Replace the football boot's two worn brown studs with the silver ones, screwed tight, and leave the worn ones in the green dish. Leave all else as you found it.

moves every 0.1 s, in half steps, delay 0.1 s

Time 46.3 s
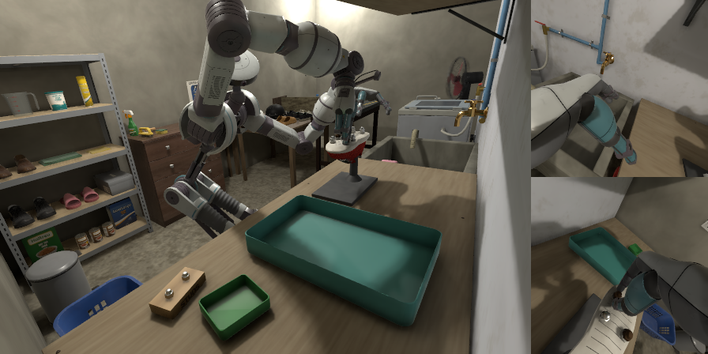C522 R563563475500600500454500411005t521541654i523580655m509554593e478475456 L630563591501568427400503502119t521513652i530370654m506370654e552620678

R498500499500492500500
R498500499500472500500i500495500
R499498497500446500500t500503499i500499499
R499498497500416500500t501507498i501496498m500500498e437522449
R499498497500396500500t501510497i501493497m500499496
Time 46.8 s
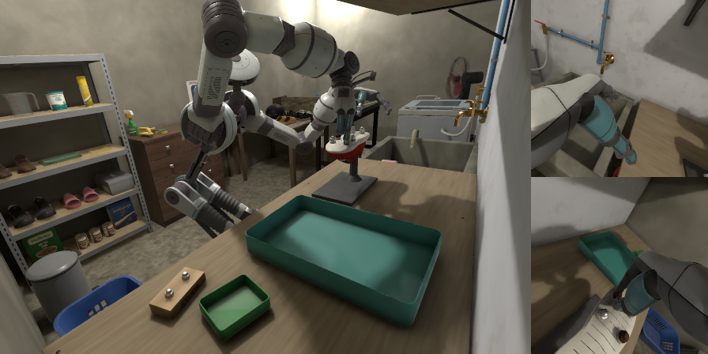C522 R564563475500600500472500404004t521541654i523577655m509554593e474475453 L630563591501568426400503502119t521513652i530370654m506370654e552620678

R499498497500386500500
R499498497499386497500t501508498m500500496
R499496497500390496500i501493499m500500496e396594412
R501496498502394497500m500500496
R501496498501400498500t501507498m500500496
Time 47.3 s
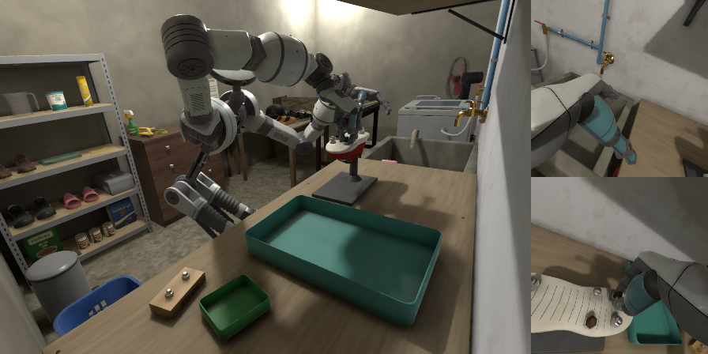C522 R563564475499600499570500428002t521543653i524577655m509554586e447495430 L630563591501568426400503502119t521513652i530370654m506370654e552620678

R501496498501408498500
R502498501501412498500i501493498m500500496
R502498501503416499500e466576466
R502498501503420499500m500501497
R503498499503422499500
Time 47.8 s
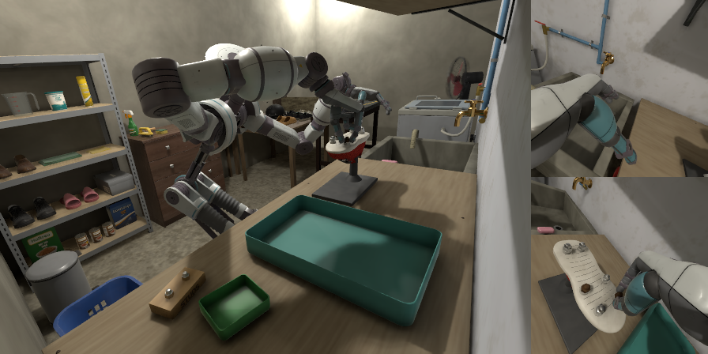C522 R564564475499600499600501500001t521544653i524576655m509554581e436514421 L630563591501568427400503502119t521513652i530370654m506370654e552621678

R502498501501422498500
R502498501500420500500t502508498i501493498m500501498
R501498503502418501500
R502500504501416503500
R502500504502418501500t502507498i501495498
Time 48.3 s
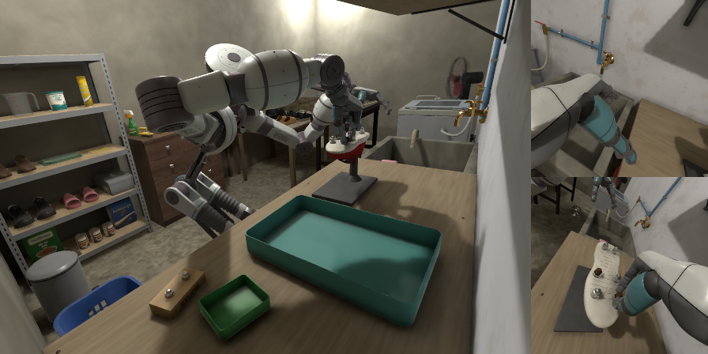C522 R564563474500600499580500560002t521543653i524576655m509556579e440519419 L630563591501568427400503502119t521513652i530370654m506370654e552620678

R502500504500440500500t500503499i500498499
R500500504499470502500t500501500i500501500m500500501
R498498503501508503500t499500500i500502501e498502499
R499500502501540503500i500502501
R498500499499564502500t501501499i500502500
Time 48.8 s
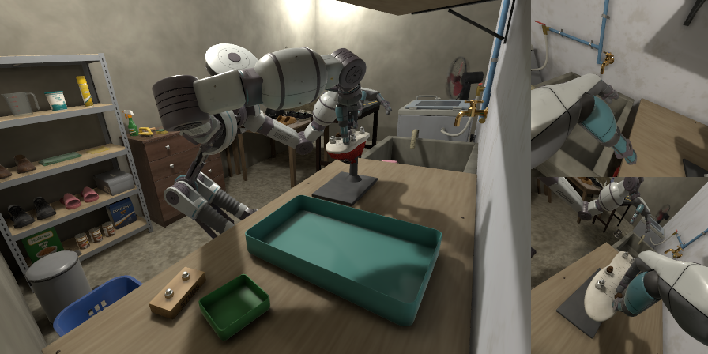C522 R564563475501600500551499586006t520540654i524576654m509556579e447519420 L630563591501568427400503502119t521513652i530370654m506370654e552620678

R497500501500576500500t501499499i499503500
R497500501501582498500t501498500i499502500e456496500
R497500501501582498500t501498500i500501500
R498500499498580499500
R500500500498580499500t500498500m500499503
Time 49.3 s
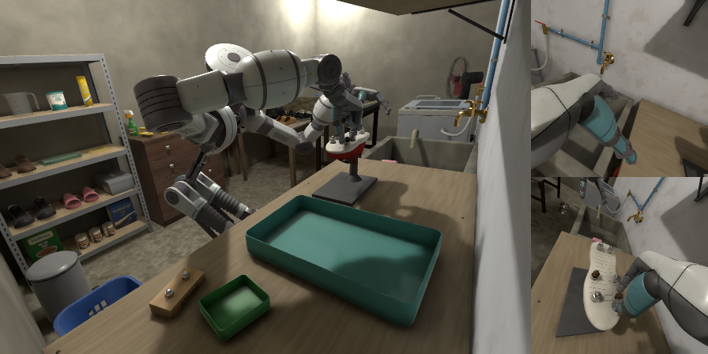C522 R564563475500600501595500532009t521538653i523579655m509556579e436516420 L630563591501568426400503502119t521513652i530370654m506370654e552620678

R499500502498582499500m500499508e504456516
R499500502498584499500i499501500m500498509
R500500500498586499500m500500509
R500500500498590499500
R500500500498596499500
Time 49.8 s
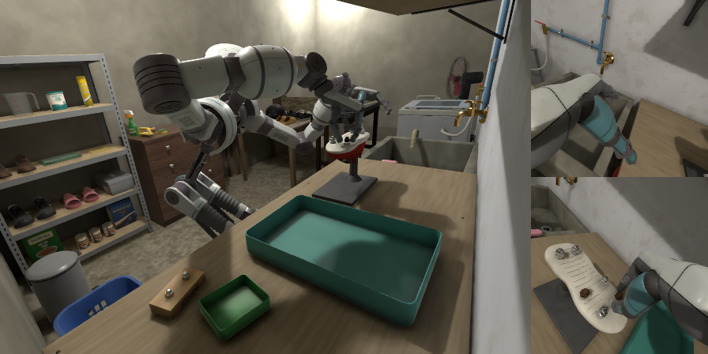C522 R564563475500600501594501467010t521537653i523580655m509554589e439505424 L630563591501568427400503502119t521513652i530370654m506370654e552620678

R501500503497606501500m499500502
R501500503499614502500e603398586
R502500501499616502500
R501500498497616501500e612450575
R498502499496618502500e611478560
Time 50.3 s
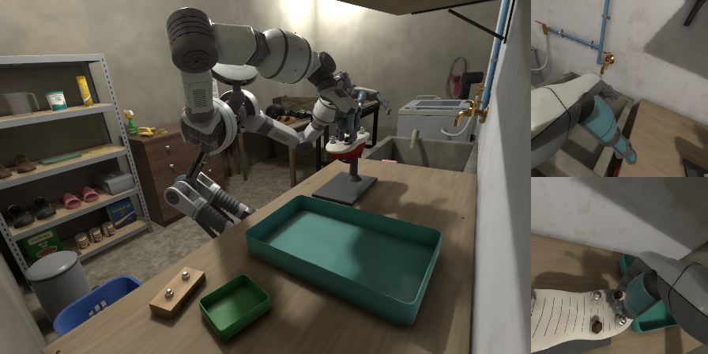C522 R564563475501600502530502405010t521537653i523580655m508554592e459482442 L630563591501568427400503502119t521513652i530370654m506370654e552620678

R500502500498612503500t500502500i500499500
R502500501498578503500t501505500i500501500
R500498500496540502500i500501500
Rt500505500
Rt500501500i500498500
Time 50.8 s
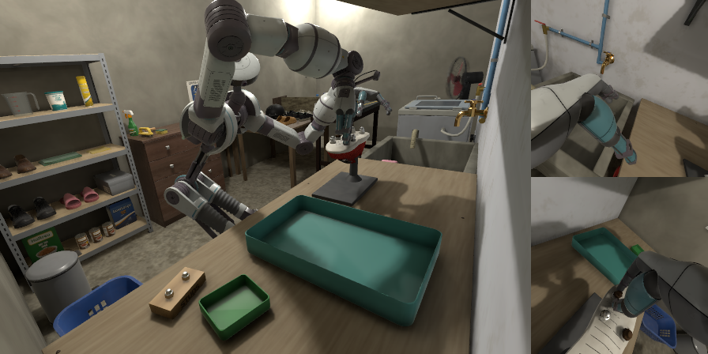C522 R564563475501600501455501411007t521540653i523580655m508554593e478478453 L630564591501568427400503502119t521513652i530370654m506370654e552620678

Rt500503499i500494499m500500498
Rt500506498i501491498m501499496
hold
Rt501507498m500500496
R498500499500488500500t501507498i501494498m500500496
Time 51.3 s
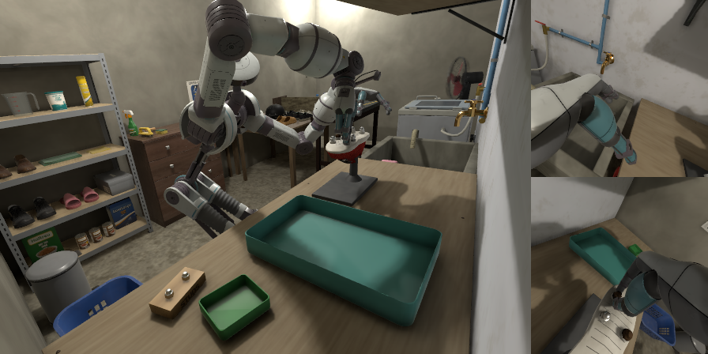C522 R563563475500600500454500411002t521543653i524576654m509553589e478477454 L630563591501568427400503502119t521513652i530370654m506370654e552620678

R499500497500466500500m500500496e478510478
R499498497500438500500t501507498m500500496
R499498497500412500500m500500496
R499498497500398500500m500500496
R499498497501394498500m500500497e406558424
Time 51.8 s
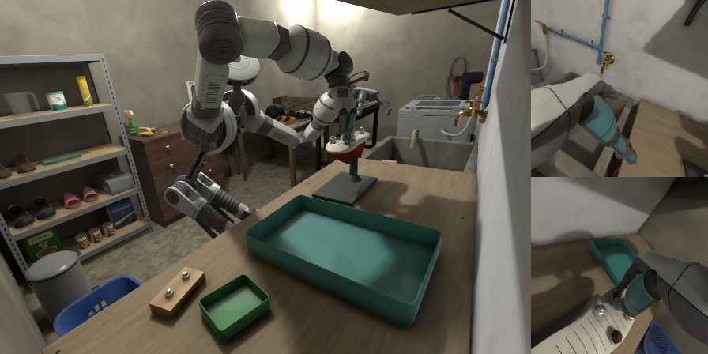C522 R563563475499600500493500400001t521543653i524576654m509554583e470480447 L630563591501568426400503502119t521513652i530370654m506370654e552620678

R501498498499392497500
R501498498499392497500m500501498
R501496498501394498500e408600428
R502498501501400498500
R502498501501406498500
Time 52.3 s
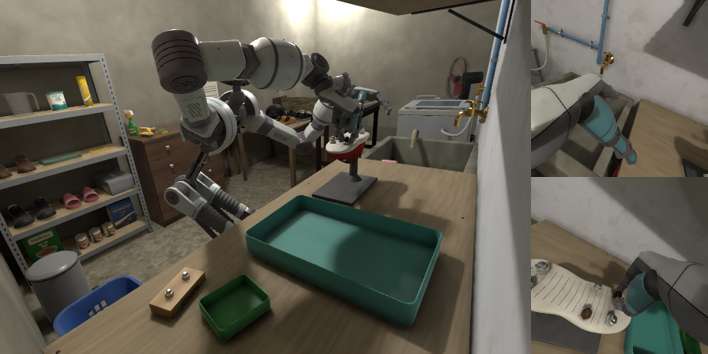C522 R563563474499600499583501443002t521544652i524576654m509555579e443503426 L630563590501568426400503502119t521513652i530370654m506370654e552621678

R502496501501412498500
R502498501503416499500
R502498501503418499500
R502498501502420501500e498546483
R502500501500420500500
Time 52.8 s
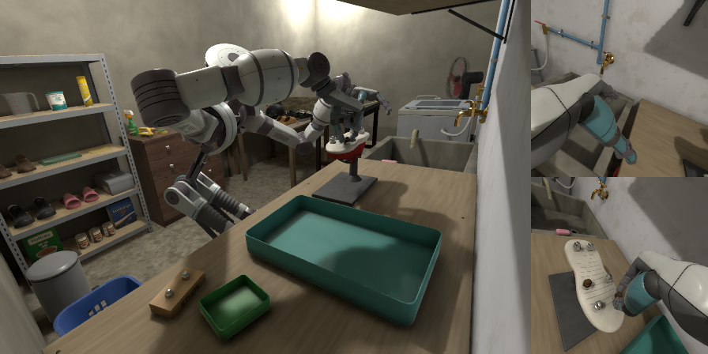C522 R564563474500600500599500517002t521543652i524576654m509555579e436518419 L630563590501568427400503502119t521513652i530370654m506370654e552620678

R502500501500420500500
R501500503500420500500
R501500503501418503500
R501502503501412503500
R501502505499408502500
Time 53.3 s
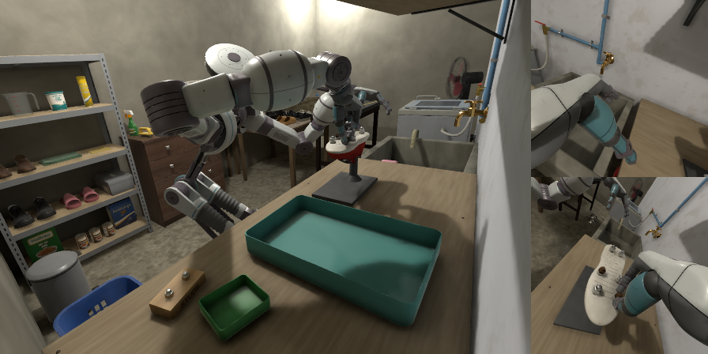C522 R564563474500600500568500573002t521543652i524576654m509555579e443521419 L630563590501568427400503502119t521513652i530370654m506370654e552620678

R500502504499402502500
R499502506498398503500t503508498m500501500
R499502506498424503500e578492520
R499502506498460503500
R496500502498486503500i500497500
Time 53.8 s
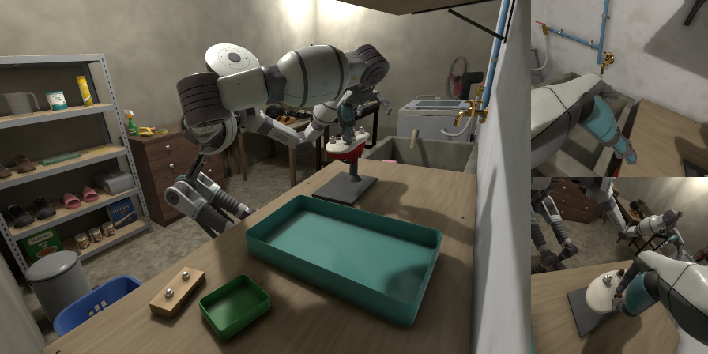C522 R564563475501600501495499600003t522541653i524574653m509555579e463518423 L630563591501568427400503502119t521513652i530370654m506370654e552620678

R496496502
R498494503
R498488503
R493472500497504498500t501510497
R485454494493512496500
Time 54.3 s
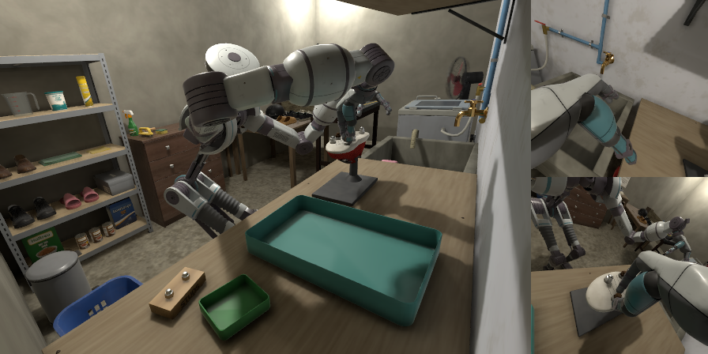C522 R564562475500600501489499599003t523541653i524574654m509556579e465518424 L630563590501568427400503502119t521513652i530370654m506370654e552620678

R468448472491520492500t499506499i500497499
R450450450490526489500
R437458430488528488500t499501500i500497499
R452476447492520493500t499493502i499503502m500499514
R481492477t499495502i499505502
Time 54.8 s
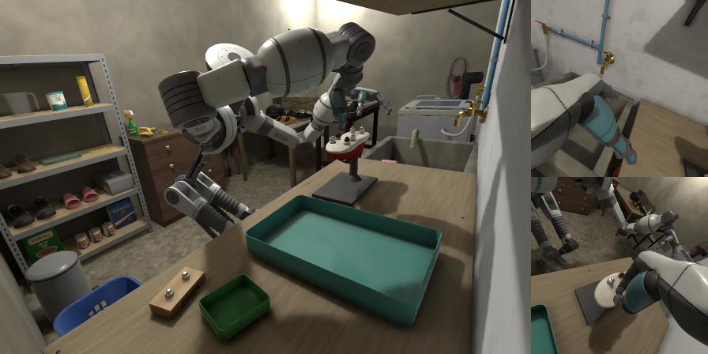C522 R554549464508599491509508599000t522550651i525570653m509556579e446519419 L630563591501568426400503502119t521513652i530370654m506370654e552620678

Rt500500501i500501500m500499509
R505502503500500500500t500496501i500501501m499500503
R500500500500506500500t500493500i500504500
R498498499501516498500t500489501i499508501
R501498503501526498500t500490500i499509500
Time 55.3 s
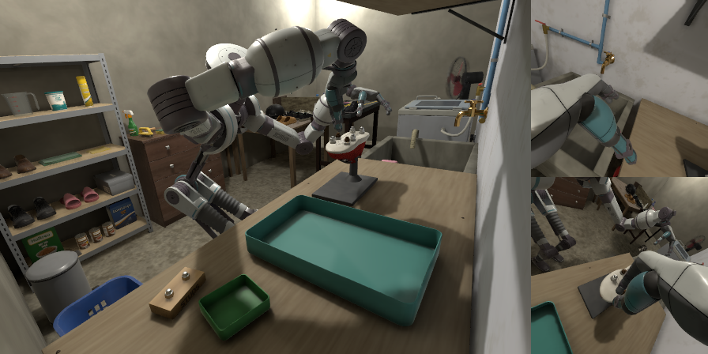C522 R553549463508599491512508599000t522544653i524574655m508554592e445519419 L630564591501568426400503502119t521513652i530370654m506370654e552620678

R503500506503534499500t500493500
R505500507503538499500
R504500505502538497500
R504500505502538497500
R503498506502538497500
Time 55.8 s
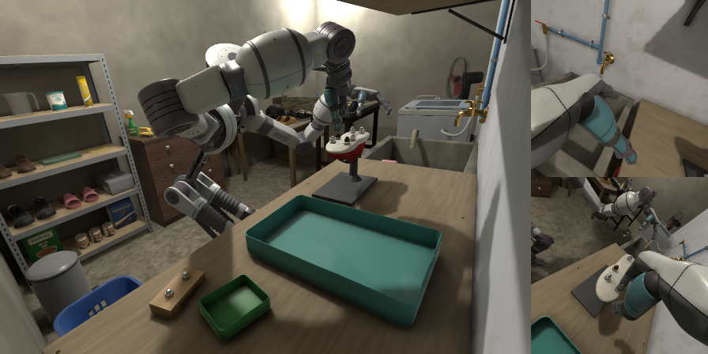C522 R554549464506599490540506591015t521534653i523583655m508554592e440521418 L630563591501568426400503502119t521513652i530370654m506370654e552620678

R503500506502540497500
R503500506502540497500
R503500506504538498500
R504500505504538498500
R504500505502538497500
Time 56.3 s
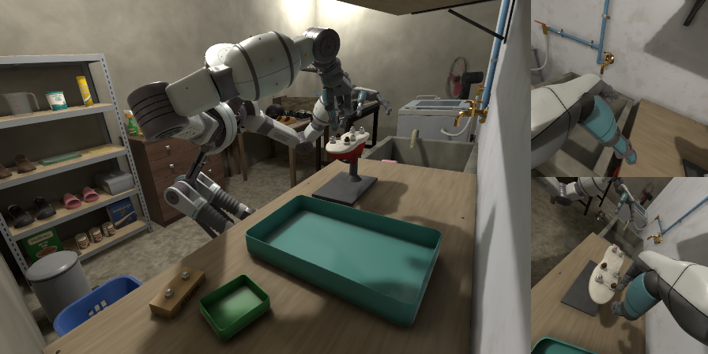C522 R555549465504599490572504569015t521533653i523583655m508554592e433522418 L630563591501568426400503502119t521513652i530370654m506370654e552620678

R503498506501538498500
R503498506501538498500e491502499
R503500506501540498500
R504500505502540497500
R506500506502538497500
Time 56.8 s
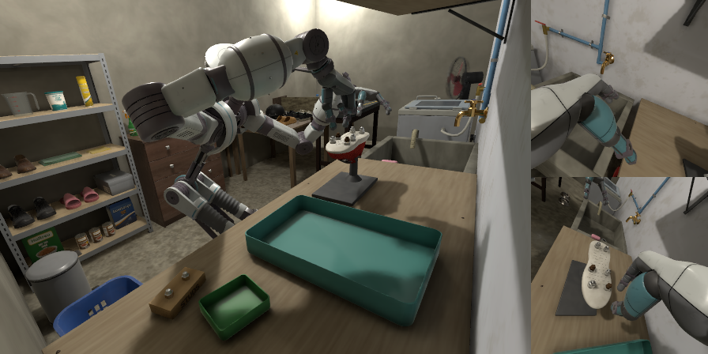C522 R556549467502600490590502543015t521533653i523583655m508554592e431522418 L630563591501568427400503502119t521513652i530370654m506370654e552620678

R505500507502538497500
R503500506501538498500
R503500506501538498500
R504500505503540499500
R505500507503540499500
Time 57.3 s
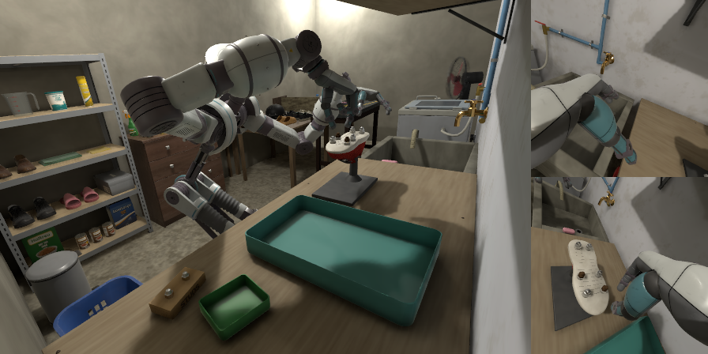C522 R557549468501600491600500510015t521533653i523583655m508554592e431518419 L630563591501568427400503502119t521513652i530370654m506370654e552620678

R503500506501538498500e515480506
R503500506501538498500
R504500505501540498500
R506500506501540498500
R505500507501538498500
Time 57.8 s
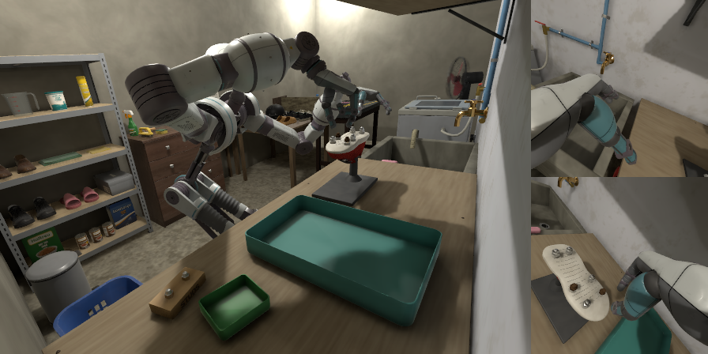C522 R558549470499600493597499474015t521533653i523583655m508554592e434512421 L630563591501568427400503502119t521513652i530370654m506370654e552620678

R505500507501538498500
R504500505501538498500
R504500505501540498500
R503500506501540498500
R505500507501538498500
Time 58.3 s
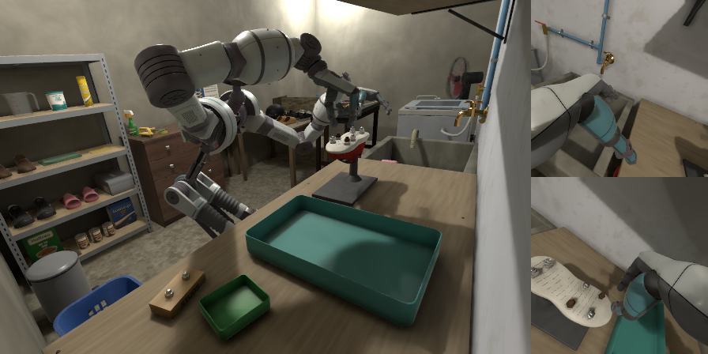C522 R559549471499600495579498439015t521533653i523583655m508554592e442499427 L630563591501568427400503502119t521513652i530370654m506370654e552620678

R505500507503538499500e535466523
R504500505503538499500
R504502505503540499500
R504500505501540498500
R505500507500538500500
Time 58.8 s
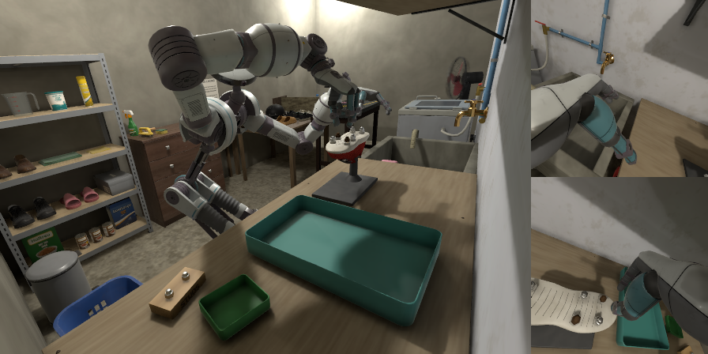C522 R560549472499600498557499418015t521533653i523583655m508554592e449492432 L630563591501568427400503502119t521513652i530370654m506370654e552620678

R503500506500538500500
R504500505503540499500
R504500505503538499500e536478526
R503500506501536498500
R504502505500532500500
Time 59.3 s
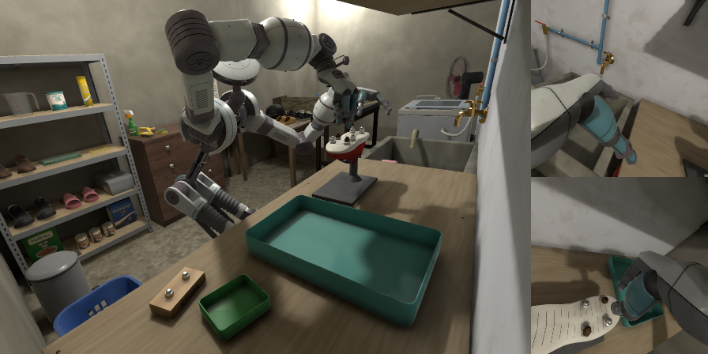C522 R561549474500600500525500403015t521533653i523583655m508554592e458484439 L630563591501568427400503502119t521513652i530370654m506370654e552620678

R502500504500526500500
R502500501500516500500
R500500500500508500500
R500500500
hold
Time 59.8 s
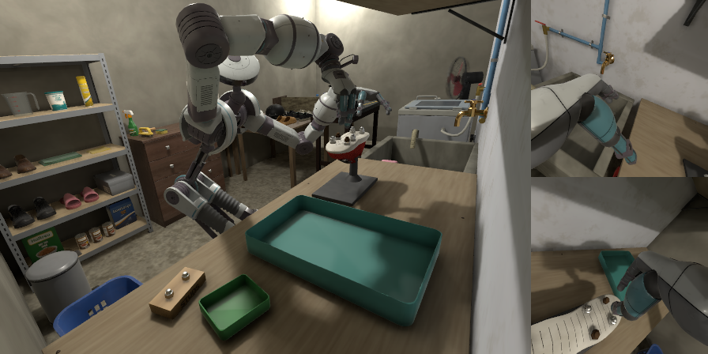C522 R561549475500600500505500400015t521533653i523583655m508554592e463481444 L630563591501568427400503502119t521513652i530370654m506370654e552620678

R502500501500500500500
hold
R500500500
hold
Rt500501500i500499500
R503510499500508500500
R506526497500518500500
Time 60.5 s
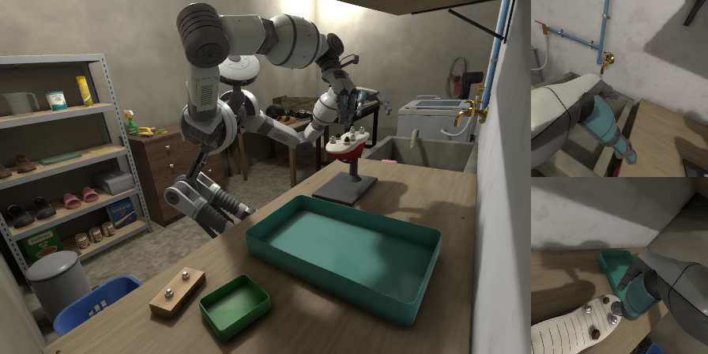C522 R561549475500600500505500400015t521533653i523583655m508554592e463481444 L630563591501568427400503502119t521513652i530370654m506370654e552620678

R509542496500526500500
R511550497502530501500e542508508
R508550498502524501500i500499500e537512503
R505546499t500504499i500495499m500500499e526514499
R501532498t500501500i500498500m500500501
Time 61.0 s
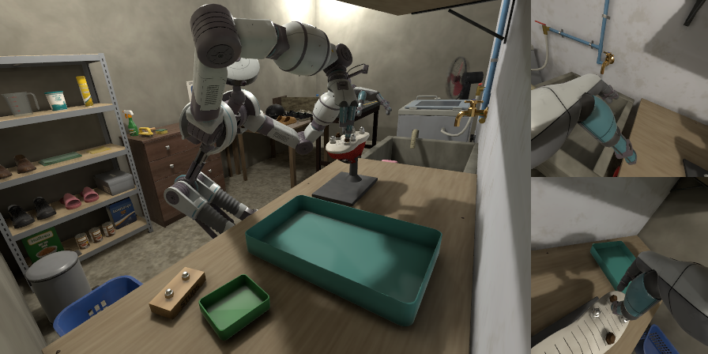C522 R563559474500600500484500401014t521534653i523582655m508554592e471482446 L630563591501568427400503502119t521513652i530370654m506370654e552620678

Rt500502500i500498500m501500500
R500502500t500504499i500496499m500500498
Rt500499500i500499500m500501500
Rt500503499i500497499m500500499
Rt500499501i500501501m500500502
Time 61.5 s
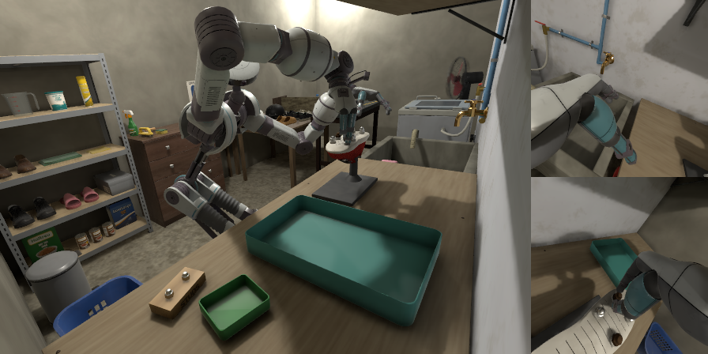C522 R564563474500600500483500401007t522538652i524577654m508554591e473483445 L630563591501568427400503502119t521513652i530370654m506370654e552620678

Rt500502501i500497501
Rt500502501
Rt500504500i501495500
Ri501498500
Rt500504499i501495499m500500499
Rt500507498i501492497m500500496
